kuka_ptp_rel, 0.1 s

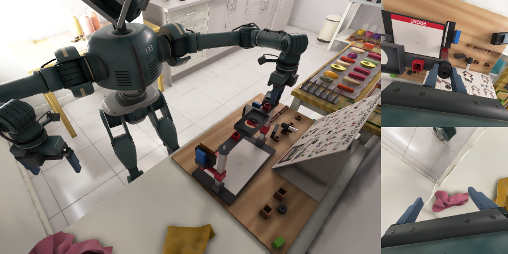R joints 117 82 -101 119 101 -102 67, 350 -371 1018, 1 0 -100, 50 87 0, 110. L joints 101 58 -82 81 93 -107 35, 499 387 1053, 1 0 -100, -20 98 0, 29. Torso joints 359. Base. Camera 854 -231 1544, -59 39 -71, 55 84 0

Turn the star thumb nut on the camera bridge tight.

R: PTP_REL {A1 0.03, A2 -0.04, A3 0.03, A4 -0.04, A5 0.04, A6 -0.05, A7 0.00}
L: PTP_REL {A1 -0.23, A2 -0.01, A3 0.41, A4 0.25, A5 -0.49, A6 -0.14, A7 -11.37}
L: GRIP(24.3)
